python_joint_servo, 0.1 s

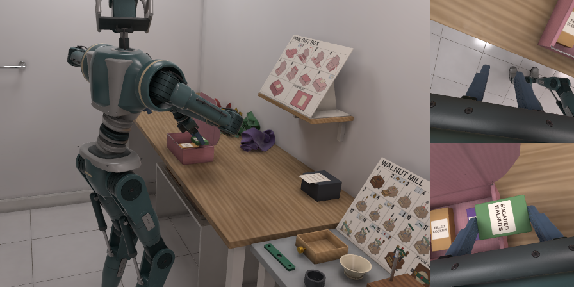R joints 60 17 -93 121 26 -110 112, 376 -39 924, 55 -15 -82, -28 -96 -1, 79. L joints 55 86 -67 131 75 -74 36, 345 329 971, 17 -5 -99, -18 -98 2, 40. Torso joints 460. Base. Camera -835 -1482 1586, 63 70 -34, 75 -66 6
right.servo_j([1.040, 0.304, -1.621, 2.103, 0.462, -1.911, 1.954])
right.gripper.move(0.079)
left.servo_j([0.960, 1.497, -1.171, 2.286, 1.314, -1.291, 0.633])
left.gripper.move(0.040)
torso.move(0.460)
base.move(0.000, 0.000, 0.000)

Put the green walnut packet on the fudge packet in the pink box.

right.servo_j([1.045, 0.155, -1.604, 1.911, 0.469, -1.880, 1.928])
right.gripper.move(0.076)
left.servo_j([0.959, 1.498, -1.171, 2.286, 1.313, -1.289, 0.633])
